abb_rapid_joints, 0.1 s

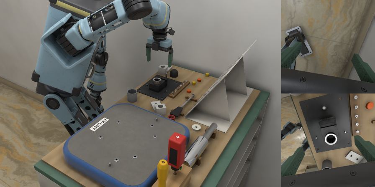R joints 147 15 -125 111 -63 58 17, 414 -58 1003, 1 0 -100, 87 -49 0, 110. L joints 21 10 -118 22 -3 -17 92, -24 279 340, -4 9 -100, 50 87 6, 110. Torso joints 447. Base. Camera 417 -1365 1648, -6 84 -54, 100 7 0
T_ROB_R: MoveAbsJ [147.2,15.1,-125.1,111.2,-62.5,58.2,16.8], vmax, fine, tool0;
T_ROB_R: g_MoveTo 110.0;
T_ROB_L: MoveAbsJ [20.9,10.2,-118.2,22.3,-3.5,-17.1,91.6], vmax, fine, tool0;
T_ROB_L: g_MoveTo 110.0;
Set_torso [447.4];
Set_base [0.0,0.0,0.0];

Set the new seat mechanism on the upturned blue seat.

T_ROB_R: MoveAbsJ [146.0,14.7,-126.1,111.4,-64.1,56.7,17.5], vmax, fine, tool0;
T_ROB_R: g_MoveTo 74.1;
T_ROB_L: MoveAbsJ [20.9,10.2,-118.2,22.3,-3.4,-17.1,91.6], vmax, fine, tool0;
